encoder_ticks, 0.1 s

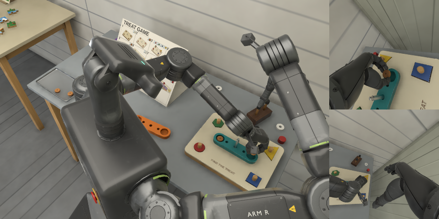R joints 115 34 -73 102 -99 101 -114, 456 -114 458, 0 0 -100, 100 0 0, 96, tips 15 -12 123, 21 106 124, 4 106 125, -13 107 122, -28 104 102. L joints 87 4 -107 82 50 -58 77, 517 -97 88, 0 0 -100, -95 31 0, 21, tips 15 -29 125, 24 -66 125, 7 -65 126, -10 -41 61, -21 -40 55. Torso joints 326. Base. Camera -97 -394 1010, 35 55 -76, 85 -53 1
3357,2438,1214,3214,924,3198,751,96,15,-12,123,21,106,124,4,106,125,-13,107,122,-28,104,102,3036,2098,832,2980,2614,1385,2923,21,15,-29,125,24,-66,125,7,-65,126,-10,-41,61,-21,-40,55,326,0,0,2048

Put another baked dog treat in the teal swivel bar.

3357,2438,1214,3214,924,3197,751,96,15,-12,123,21,106,124,4,106,125,-13,107,122,-28,104,102,3036,2101,832,2984,2612,1384,2925,7,16,-35,123,24,-63,125,7,-61,125,-10,-41,60,-21,-40,55,326,0,0,2048
